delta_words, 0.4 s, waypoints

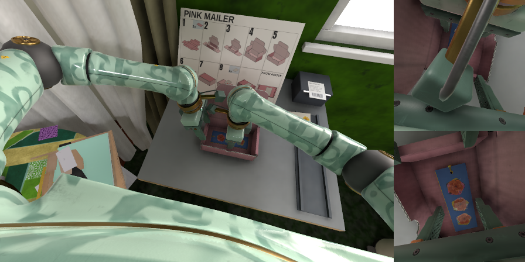R 124 549 287, 3 100 6, 22 -6 97, 60. L 27 509 301, 33 94 -8, -23 0 -97, 60. Base. Camera 1377, 0 87 50, 100 0 0

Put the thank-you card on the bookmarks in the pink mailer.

R right 63 up 60 near 21 tipaway 0 open 14 L down 7 near 1 tipleft 1 open 1
